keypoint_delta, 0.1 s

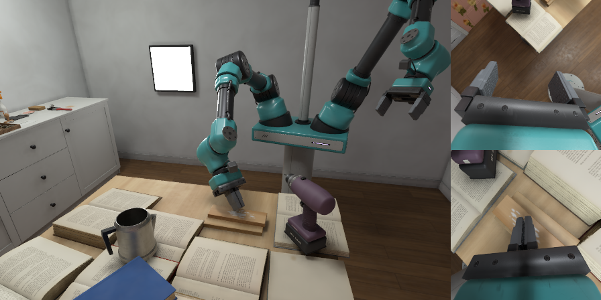R 26 475 663, 40 70 -59, -82 0 -57, 2. L 509 229 776, -57 74 -36, -39 15 91, 94. Camera 572, -1 40 91, 100 2 0

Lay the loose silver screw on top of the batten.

R499506499497500498504500503
